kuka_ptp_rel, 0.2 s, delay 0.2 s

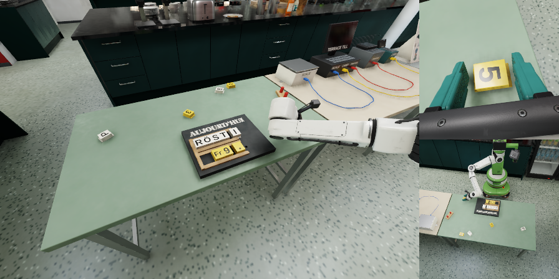R joints 75 77 -116 95 35 -100 -49, 746 -444 30, -14 -76 -63, -99 17 1, 60. Torso joints 374. Base. Head -29 47. Camera 512 156 495, 60 -33 -73, -48 -87 0

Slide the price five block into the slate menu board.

PTP_REL {A1 -0.09, A2 0.02, A3 0.03, A4 -0.13, A5 0.15, A6 0.00, A7 -0.16}
GRIP(33.7)
